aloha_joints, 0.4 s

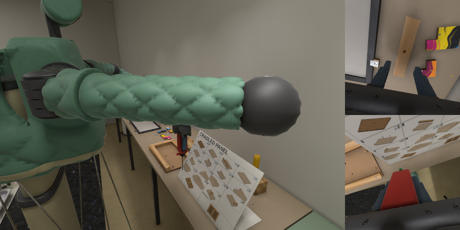R joints 92 40 -111 132 78 -74 92, 525 -78 1048, -1 0 -100, 2 -100 0, 42. L joints 75 76 -107 80 91 -57 103, 656 770 863, 0 0 -100, 99 16 0, 51. Torso joints 850. Base. Camera 250 -824 1515, 27 89 -36, 95 -31 -3
[1.303, 1.331, -1.875, 1.404, 1.594, -0.997, 1.805, 0.46, 1.605, 0.695, -1.933, 2.300, 1.356, -1.298, 1.606, 0.38, 0.850, 0.000, 0.000, 0.000]

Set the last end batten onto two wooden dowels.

[1.264, 1.312, -1.873, 1.353, 1.621, -0.962, 1.758, 0.46, 1.606, 0.695, -1.933, 2.300, 1.357, -1.299, 1.606, 0.29, 0.850, 0.000, 0.000, 0.000]
